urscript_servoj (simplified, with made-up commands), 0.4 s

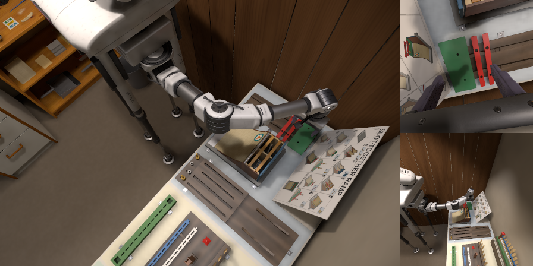R joints 7 103 -101 72 -72 84 -34, 779 293 125, -4 0 -100, -99 -11 4, 83. Torso joints 646. Base. Camera 871 -258 1106, -35 20 -91, 67 74 -9
servoj([0.1289, 1.7991, -1.7683, 1.2644, -1.2576, 1.4727, -0.5916])
rq_move(62)
set_torso([0.646])
set_base([0.000, 0.000, 0.0000])

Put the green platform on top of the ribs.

servoj([-0.0301, 1.7059, -1.8238, 1.0722, -1.3216, 1.4198, -0.6144])
